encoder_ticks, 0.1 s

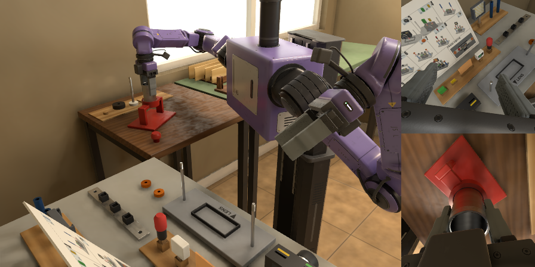R joints 140 90 52 124 54 124 152, 387 -371 136, 0 0 -100, 34 -94 0, 51. L joints 149 137 101 134 56 131 -78, 259 489 294, 79 -11 -60, -36 -87 -32, 94. Torso joints 711. Base. Camera 541 941 577, -24 -86 -44, -96 29 -4
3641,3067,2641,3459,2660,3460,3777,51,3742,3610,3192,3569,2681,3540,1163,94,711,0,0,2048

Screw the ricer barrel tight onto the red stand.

3641,3067,2641,3459,2660,3460,3783,70,3742,3610,3192,3569,2681,3539,1163,94,711,0,0,2048
